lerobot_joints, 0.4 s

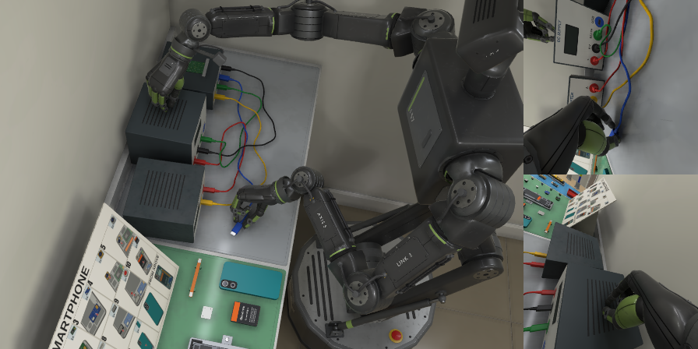R joints 67 30 -52 55 80 -64 -35, 657 -209 165, 5 4 -100, 68 73 6, 0, tips 15 37 124, 16 56 126, 6 43 74, -10 41 66, -21 39 59. L joints 31 18 -68 102 -13 -80 23, 468 46 15, 37 47 -80, -81 59 -2, 4, tips 15 -33 125, 15 -61 126, 6 -43 75, -10 -40 66, -22 -39 60. Torso joints 460. Base. Camera 562 750 1345, -10 -53 -84, -100 5 8
{"right_j1.pos": 66.9, "right_j2.pos": 30.1, "right_j3.pos": -51.5, "right_j4.pos": 54.9, "right_j5.pos": 80.3, "right_j6.pos": -63.9, "right_j7.pos": -34.7, "right_grip.pos": 0, "right_thumb_x.pos": 14.9, "right_thumb_y.pos": 37.2, "right_thumb_z.pos": 123.8, "right_index_x.pos": 16.1, "right_index_y.pos": 56.4, "right_index_z.pos": 125.5, "right_middle_x.pos": 6.0, "right_middle_y.pos": 43.2, "right_middle_z.pos": 74.2, "right_ring_x.pos": -10.0, "right_ring_y.pos": 40.7, "right_ring_z.pos": 65.8, "right_little_x.pos": -21.1, "right_little_y.pos": 39.4, "right_little_z.pos": 59.3, "left_j1.pos": 31.4, "left_j2.pos": 17.6, "left_j3.pos": -68.5, "left_j4.pos": 101.7, "left_j5.pos": -12.6, "left_j6.pos": -79.6, "left_j7.pos": 22.6, "left_grip.pos": 4, "left_thumb_x.pos": 15.0, "left_thumb_y.pos": -32.8, "left_thumb_z.pos": 125.0, "left_index_x.pos": 15.5, "left_index_y.pos": -60.9, "left_index_z.pos": 126.0, "left_middle_x.pos": 6.5, "left_middle_y.pos": -43.3, "left_middle_z.pos": 74.5, "left_ring_x.pos": -9.8, "left_ring_y.pos": -40.1, "left_ring_z.pos": 65.9, "left_little_x.pos": -21.6, "left_little_y.pos": -39.0, "left_little_z.pos": 59.6, "t1.pos": 460.4, "forward.pos": 0.0, "left.pos": 0.0, "turn_left.pos": 0.0}

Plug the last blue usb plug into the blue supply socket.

{"right_j1.pos": 65.5, "right_j2.pos": 29.6, "right_j3.pos": -51.7, "right_j4.pos": 53.8, "right_j5.pos": 80.4, "right_j6.pos": -62.7, "right_j7.pos": -35.9, "right_grip.pos": 0, "right_thumb_x.pos": 16.1, "right_thumb_y.pos": 35.5, "right_thumb_z.pos": 125.4, "right_index_x.pos": 15.8, "right_index_y.pos": 56.1, "right_index_z.pos": 125.8, "right_middle_x.pos": 5.8, "right_middle_y.pos": 43.5, "right_middle_z.pos": 73.6, "right_ring_x.pos": -10.0, "right_ring_y.pos": 40.7, "right_ring_z.pos": 65.9, "right_little_x.pos": -20.8, "right_little_y.pos": 39.5, "right_little_z.pos": 59.4, "left_j1.pos": 35.2, "left_j2.pos": 17.1, "left_j3.pos": -68.4, "left_j4.pos": 105.6, "left_j5.pos": -6.8, "left_j6.pos": -79.1, "left_j7.pos": 15.6, "left_grip.pos": 0, "left_thumb_x.pos": 17.0, "left_thumb_y.pos": -49.4, "left_thumb_z.pos": 118.9, "left_index_x.pos": 18.5, "left_index_y.pos": -44.3, "left_index_z.pos": 119.9, "left_middle_x.pos": 6.5, "left_middle_y.pos": -43.4, "left_middle_z.pos": 69.1, "left_ring_x.pos": -9.8, "left_ring_y.pos": -40.1, "left_ring_z.pos": 60.9, "left_little_x.pos": -20.3, "left_little_y.pos": -39.1, "left_little_z.pos": 55.8, "t1.pos": 459.9, "forward.pos": 0.0, "left.pos": 0.0, "turn_left.pos": 0.0}
